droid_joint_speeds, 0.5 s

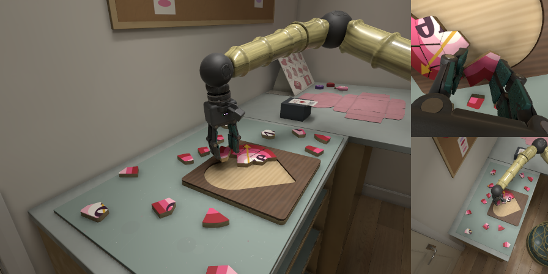R joints 113 31 71 102 108 85 -76, 713 -63 83, -4 -9 -100, 62 78 -10, 49. Torso joints 521. Camera 409 546 417, 47 -78 -40, -86 -50 -4

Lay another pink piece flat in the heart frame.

[-0.02, 0.08, 0.00, 0.07, -0.04, 0.03, -0.40, 0.65, 0.000]
